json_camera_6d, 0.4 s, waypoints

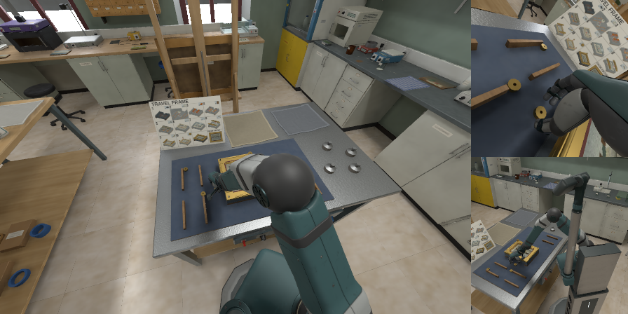R -101 154 817, 0 63 78, -53 -66 54, 39, tips 14 20 124, 24 74 125, 6 74 125. Base. Head 36 51. Camera 776, 0 -63 -78
{"arm": {"position": [-0.101, 0.154, 0.817], "rotation": [-0.851, 0.408, -0.331, -0.525, -0.660, 0.536], "gripper": 0.039, "thumb": [0.014, 0.020, 0.124], "index": [0.024, 0.074, 0.125], "middle": [0.006, 0.074, 0.125]}, "base": [0.000, 0.000, 0.000], "head": [0.627, 0.891]}

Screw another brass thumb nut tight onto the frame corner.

{"arm": {"position": [-0.101, 0.164, 0.831], "rotation": [-0.851, 0.408, -0.329, -0.524, -0.661, 0.536], "gripper": 0.039, "thumb": [0.015, 0.020, 0.124], "index": [0.024, 0.073, 0.125], "middle": [0.006, 0.074, 0.125]}, "base": [0.000, 0.000, 0.000], "head": [0.629, 0.891]}
